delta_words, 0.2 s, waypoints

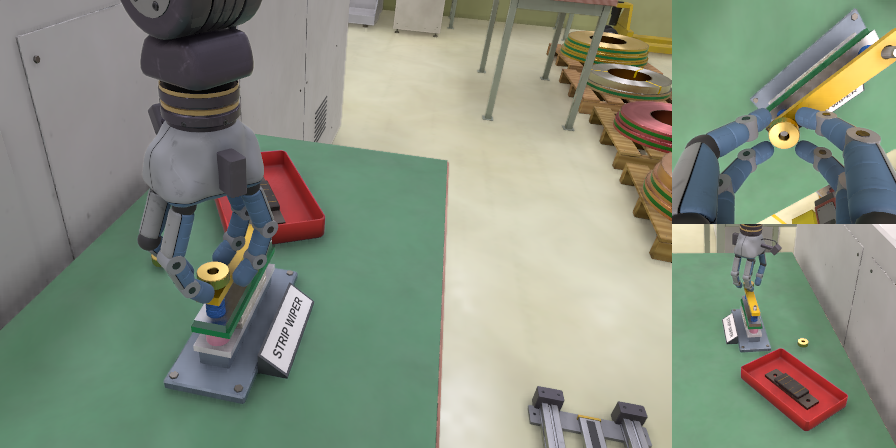R -96 307 389, -1 100 -1, 76 1 65, 21, tips 18 -19 146, 18 19 146, -18 19 147, -18 -18 147. Base. Camera 433, 3 54 84, 100 -6 0

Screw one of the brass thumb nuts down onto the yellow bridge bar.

R right 0 ccw 28 open 1t500500500i500500500m500500500r500500500 B500500500
